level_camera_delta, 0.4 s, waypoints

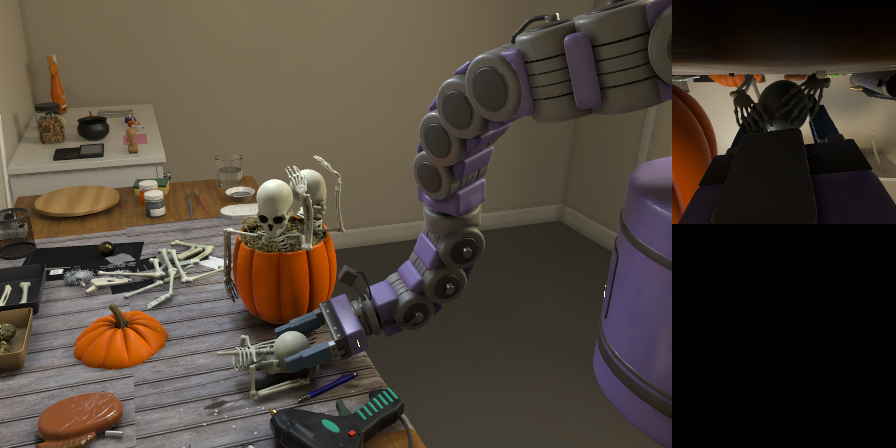R -73 590 877, -92 30 -24, 30 17 -94, 61. Base. Camera 638, 0 39 92, 100 -1 0

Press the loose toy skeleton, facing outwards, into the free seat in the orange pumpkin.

R499495498500500500494 B500500500
